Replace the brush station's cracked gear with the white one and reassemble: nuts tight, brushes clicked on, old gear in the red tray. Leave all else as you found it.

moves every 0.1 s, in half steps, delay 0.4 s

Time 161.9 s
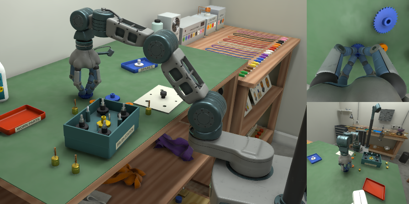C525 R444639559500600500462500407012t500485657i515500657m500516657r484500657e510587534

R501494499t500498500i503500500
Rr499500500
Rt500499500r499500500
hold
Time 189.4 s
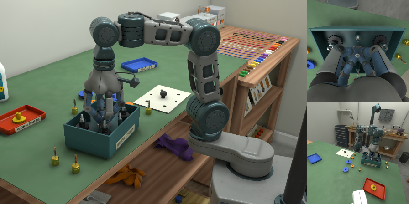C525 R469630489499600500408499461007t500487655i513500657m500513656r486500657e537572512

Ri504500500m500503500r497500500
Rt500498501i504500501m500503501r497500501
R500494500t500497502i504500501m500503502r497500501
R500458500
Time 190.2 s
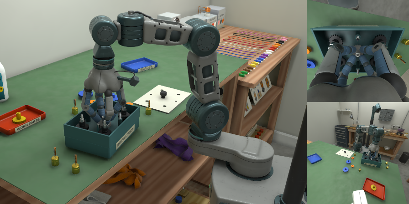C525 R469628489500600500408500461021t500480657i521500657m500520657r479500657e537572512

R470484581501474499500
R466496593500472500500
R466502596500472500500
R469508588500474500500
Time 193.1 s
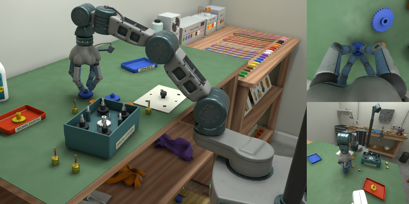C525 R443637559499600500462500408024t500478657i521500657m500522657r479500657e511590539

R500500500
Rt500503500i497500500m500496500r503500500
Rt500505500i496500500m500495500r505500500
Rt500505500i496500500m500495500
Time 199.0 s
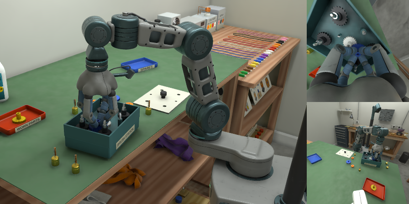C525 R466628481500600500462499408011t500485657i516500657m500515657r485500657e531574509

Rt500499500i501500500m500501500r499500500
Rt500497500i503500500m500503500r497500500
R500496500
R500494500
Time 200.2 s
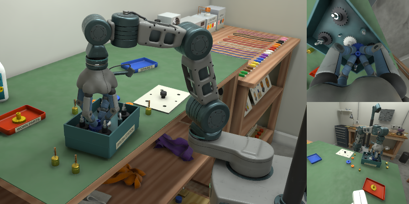C525 R466627481500600499462499408020t500481657i520500657m500520657r480500657e531574509

R503454557
R504478586
R505492605
R507498612
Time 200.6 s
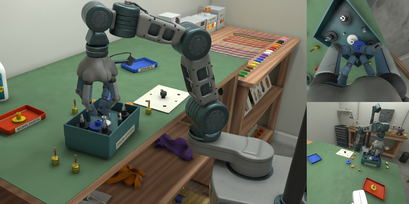C525 R466617483500600499462499408025t500478657i521500657m500522657r479500657e530574508

R507500609501498501500
R505506599
R504514589
R503530588
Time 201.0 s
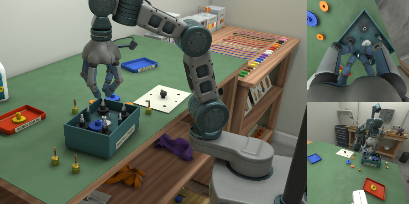C525 R467613502500600499462499408025t500478657i521500657m500522657r479500657e532573514

R505546593
R507556595
R505558591
R503556582e503508540
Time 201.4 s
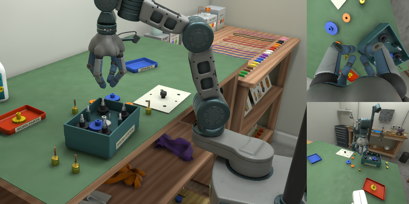C525 R468615522499600499463499407025t500478657i521500657m500522657r479500657e536573524

R503552579500500500500
R505540559
R503520525
Re489526514
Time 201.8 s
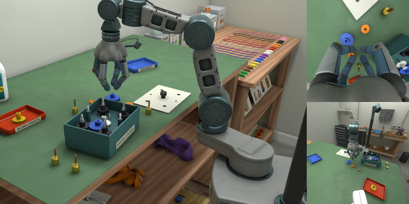C525 R469627542500600500463500407025t500478657i521500657m500522657r479500657e539573532

R500498497e487526510
Re486526511
hold
hold
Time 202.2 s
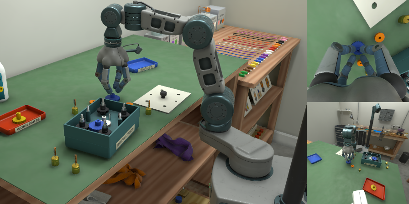C525 R469634552500600500463500407025t500478657i521500657m500522657r479500657e540575538

hold
hold
hold
R500518500
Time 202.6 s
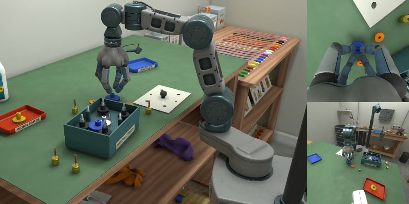C525 R469633552499600500463500407025t500478657i521500657m500522657r479500657e540575538

R501534501501500499500
R500530503
R500518500
hold
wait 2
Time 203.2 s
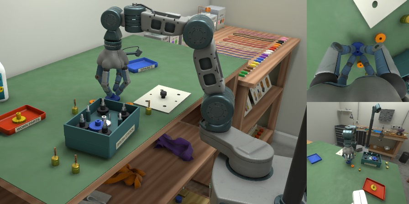C525 R469637552500600500463500407025t500478657i521500657m500522657r479500657e540575538

Rt500504500i496500500m500496500r504500500
hold
R500502500t500504500m500495500
Rt500504500i496500500m500495500r504500500
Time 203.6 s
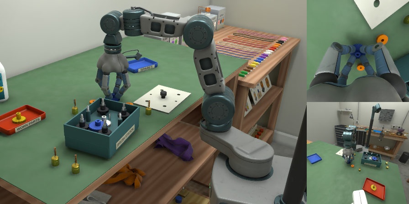C525 R469639552500600500463500407025t500478657i521500657m500522657r479500657e540575538

Rt500504500i496500500m500496500
Rt500499500i496500500m500498500r499500500
Rt500502498i497500498m500497498r503500498
R500502500t500506497i492500495m500491495r510500495
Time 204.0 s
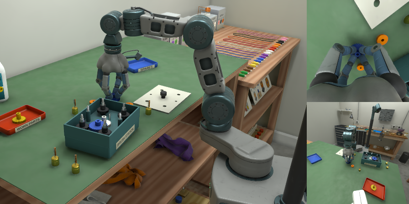C525 R469639552500600500463500407016t500482657i518500657m500517657r482500657e540575538

Rt500510495i487500492m500486492r515500492
Rt500507497i491500495m500491495r510500495
Ri492500496m500491496
hold
Rr510500495
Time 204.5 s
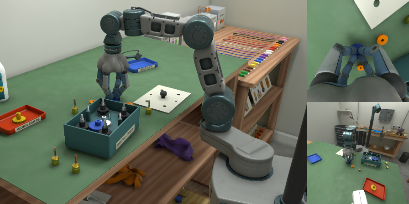C525 R469639552500600500463500407013t500483657i515500657m500515657r483500657e540575538

Ri491500495m500490495
Rt500507497r511500495
R500480492i490500495m500489495
R501444479
R502424456m500489494r512500494
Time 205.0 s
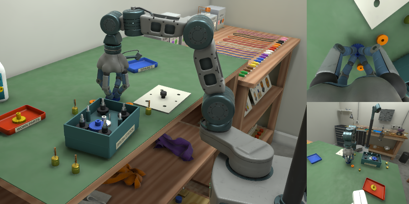C525 R469639552500600500463500407012t500484657i515500656m500515657r484500656e540575538

R503428429t500508496i489500494m500488493
R505438414t500509496i487500494m500487493r514500493
R505440408
R505442405
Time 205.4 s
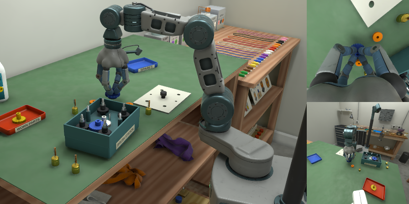C525 R470632549500600500462500407012t500484657i515500656m500514657r484500657e540574537

R505446402
R506454401
R506466398
R505484402
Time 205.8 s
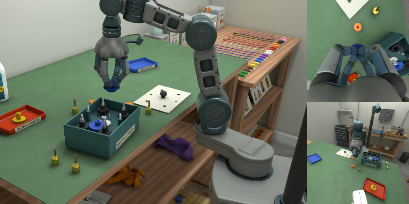C525 R470618531500600501462500407011t500484657i515500656m500514656r484500657e540573530

R503502415
R503526441
R503552466
R501552484
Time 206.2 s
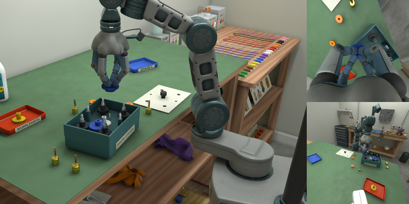C525 R472609509500600501463501407011t500484657i515500657m500514656r484500657e538573521

R500526494e506500511
Re500502508
hold
hold
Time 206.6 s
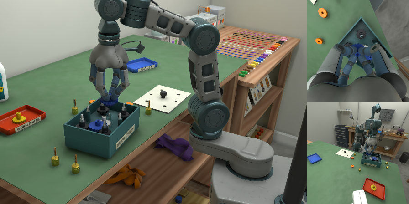C525 R472617498500600501463501407011t500484657i515500657m500514656r484500657e538572516

R500500500
hold
hold
Ri488499493m499488494r514499493
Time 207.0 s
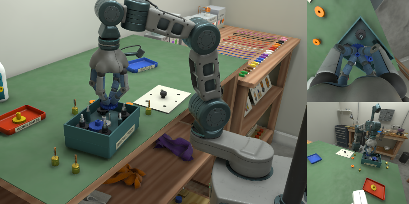C525 R472618497500600500462500407011t500484657i515500657m500514656r484500657e539572517

hold
Ri488499493m499488494r514499493
R501502499i488499494m499487494r514499493
R503512497i488499494m499487494r514499493
R504522499i488499494m499487494r514499493
R503528500499500501500i487499493m499487493r514499493
R500528500i487499493m499487493r514499493
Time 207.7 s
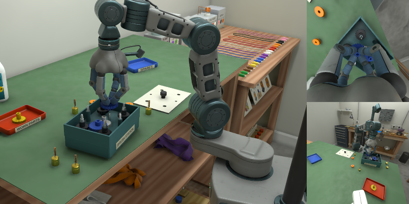C525 R472618497500600500463500407011t500484657i515500656m500514657r484500657e539572517

R500516500i487499493m499487493r514499493
Ri487499493m499487493r514499493
R500500500i487498493m499487493r514498493
Ri488498493m499487493r514498493
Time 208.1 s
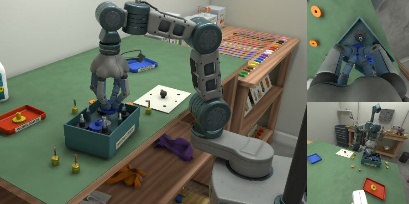C525 R473622497500600500463500407011t500484657i515500656m500514657r484500657e540572518

R500502500i488498493m499487493r514498493
R501510499i488498494m499487493r514498493
R500516500i488498494m499487493r514498493
R499518501i488498494m499487493r514498493
R500514500i488498494m499487493r514498493e491506511
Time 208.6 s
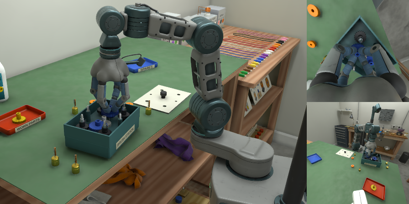C525 R473625497500600500463500407011t500484657i515500656m500514657r484500657e541572519

Ri488498494m499487493r514498493e494508511
R501502501i487498493m499488493r514498492
Ri487498493m499487493r514498492
Ri488498493m499487493r514498493
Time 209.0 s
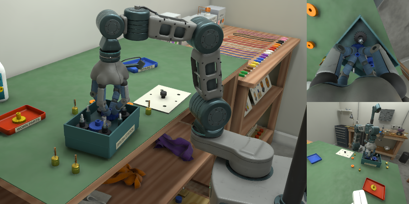C525 R473627497500600500463500407011t500484657i515500656m500514657r484500657e541572519

Rt500507497i491499495m499490495r510499495
R500500500t500502499i497499498m500497498r503499498
Rt500499500i501500500m500501500r499500500
Rt500497500i503500500m500502500r498500500
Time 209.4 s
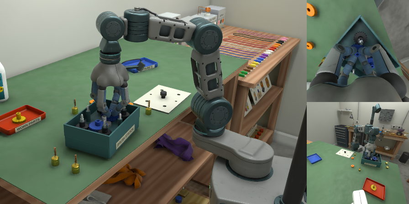C525 R473628497499600500463500407011t500484657i515500656m500514657r485500657e541573521

R500498500i502500500m500502500
R500496500
R500494500
R500494500
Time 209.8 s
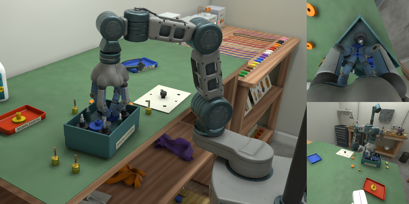C525 R473628497500600500463500407014t500483657i516500657m500516657r483500657e541573520

Rt500501500
Rt500501500i501500500m500502500r499500500
Rt500499500
R501494501t500493500i507500500m500508500r493500500
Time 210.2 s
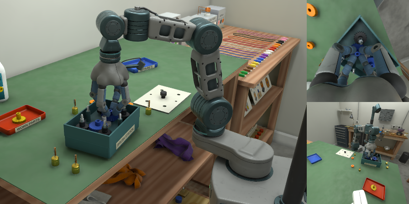C525 R473627497500600500463500407017t500481657i518500657m500517657r482500657e541573520

R503460503t500488501i512500501m500512501r488500501
R506428509500502500500
R514432520500512500500m500506500
R523454534500524500500
R537478557500530500500
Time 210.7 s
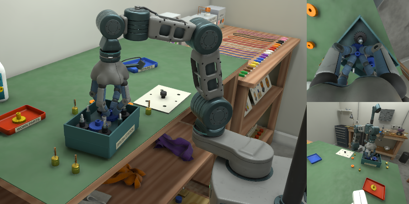C525 R473627497500600500463500407022t500479657i520500657m500520657r480500657e541573520

R549496575501530499500
R556508585500530497500
R555518584499530499500
R555526581500530500500
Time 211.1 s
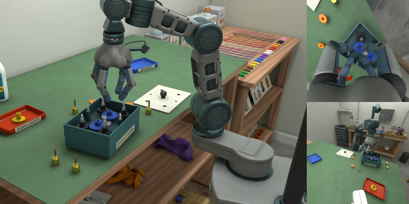C525 R476614501499600500454499411041t500469658i530500658m500530657r470500658e542572521

R555528581500530500500
R555528581501528499500
R555530581501528499500
R552530581500530500500
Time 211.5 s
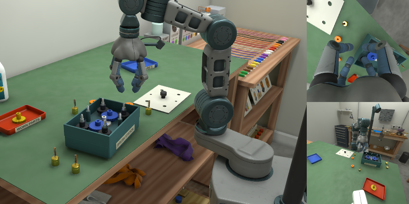C525 R487615518500600499436499423042t500469658i530500658m500530657r470500658e555571528

R553532582500530500500
R553536579501530499500
R551538579501530499500
R551540579500530500500
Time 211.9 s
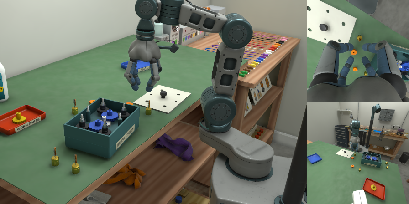C525 R498622536500600500421500439042t500469658i530500658m500530657r470500658e569571533

R549538572500528500500
R531522545500518500500
R510506516
hold
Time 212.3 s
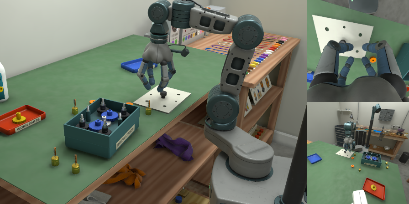C525 R510629553500600500409500459042t500469658i530500658m500530657r470500658e579572535

hold
hold
hold
R499500499
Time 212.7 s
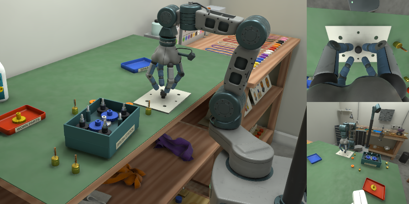C525 R517634563500600500404500472042t500469658i530500658m500530657r470500658e583572535

R499500499
hold
hold
hold
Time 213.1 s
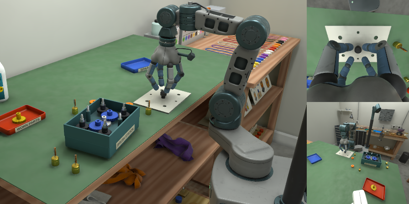C525 R516634563500600500404500471042t500469658i530500658m500530657r470500658e583572535

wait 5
R501500501
hold
hold
hold
R500520500t500506500i495500500m500495500r506500500
R500538500
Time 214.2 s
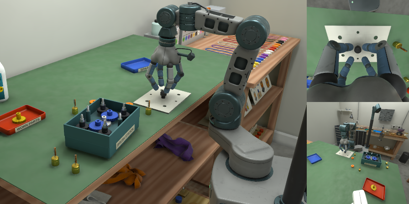C525 R516634563500600500404500471042t500469658i530500658m500530657r470500658e583572535

R500536500t500506500i495500500r506500500
R500522500t500506500i495500500m500495500r506500500
Rt500506500i495500500m500495500r506500500
R500502500t500506499i495500500m500495500r506500499
Rt500506499i495500500m500495500r506500499
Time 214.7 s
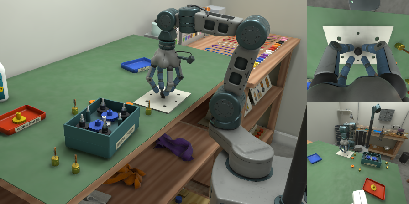C525 R516638563500600500404500471034t500474658i527500658m500527657r473500658e583572535

Rt500501500i494500500m500501500r501500500
Rt500507497i489500495m500489495r511500495
Rt500514492i479500488m500478488r522500488
Rt500515492i479500487m500477488r524500487
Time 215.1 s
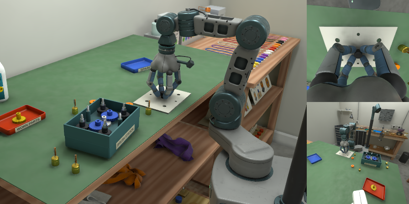C525 R516641563500600500404500471022t500481658i521500658m500522658r480500658e583572535

Rt500513493i480500488m500480489r522500488
hold
Rr521500488
R500492500m500480489
R500456500
R499420499t500514493i479500488m500479488r523500487
R493408487
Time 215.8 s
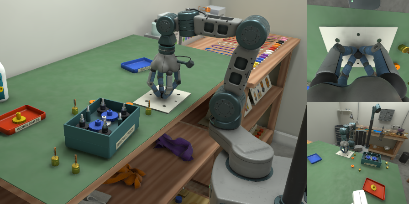C525 R516641563500600500404500471018t500483657i519500657m500520657r482500658e583572535

R482418473499498499500t500515491i476500486m500476486r525500485
R466438449t500517490i474500483m500473484r528500482e473498504
R454458428500496500500t500518489i472500482m500472483r529500481
R448468419500496500500t500518490
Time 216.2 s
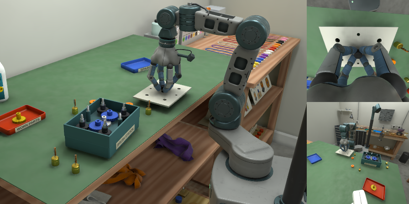C525 R516632563500600500404500471018t500483657i519500657m500520657r482500657e583572534

R445472416500496500500i473500483r529500482
R445476416500496500500
R448476416
R447478415497496500500
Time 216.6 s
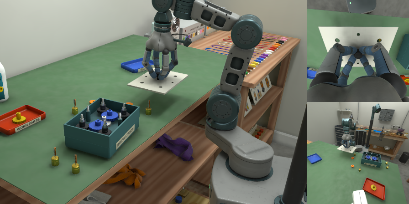C525 R510618553500600500405500470018t500483656i519500657m500520657r482500657e577572534

R447480415
R447488415500496500500
R447494415500496500500
R444498415499496501500
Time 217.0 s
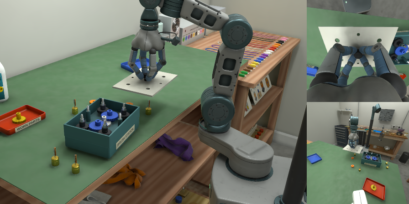C525 R498613535500600501405500467018t500483656i519500657m500520657r482500657e567571531

R444500415499496501500
R449502421
R454506425500496500500
R452514426
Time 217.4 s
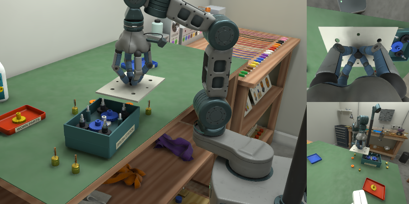C525 R487610517501600500406501465018t500483656i519500657m500520657r482500657e553571525

R452522426499496501500
R469518452
hold
hold
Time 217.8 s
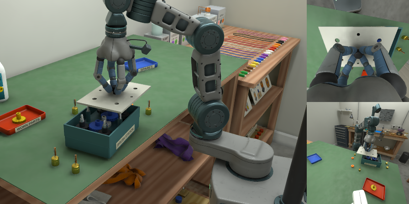C525 R476611499501600500407501462018t500483656i519500657m500520657r482500657e540572517

hold
hold
hold
hold
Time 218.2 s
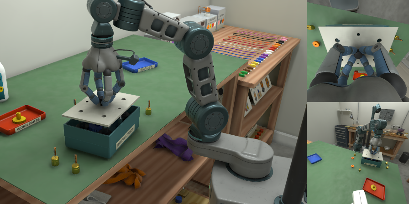C525 R469614489501600500408500461018t500483656i519500657m500520657r482500657e533574511

R500498500
hold
Rt500517491m499472483r529501481
hold
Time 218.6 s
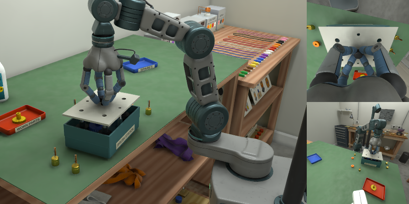C525 R469614489500600500408500461018t500483656i519500657m500520657r482500657e533574511

R501502501
R503506500501502501500
R503516500
R501524501
R500518500
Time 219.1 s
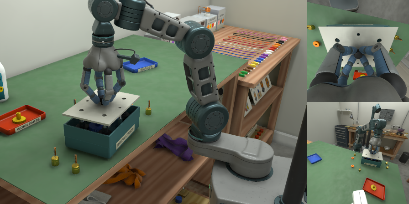C525 R469614489500600500408500461018t500483656i519500657m500520657r482500657e533574511

R500506500i472501483m499472483r529501481
Ri472501483m499472483r529501481
Ri472501483m499472483r529501481
Rm499472482r529501481
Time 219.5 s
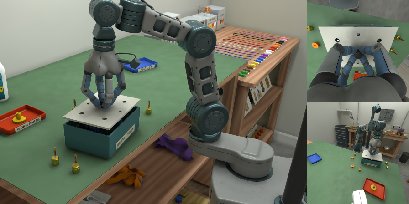C525 R469617489500600500408500462018t500483656i519500657m500520657r482500657e535573512

R500506500m499472482r529501481
R500516500i472501483m499472483r529501481
R500516500i472501483m499472483r529501481
R500510500i472501483m499472483r529501481
R501506501i472501483m499472483r529501481
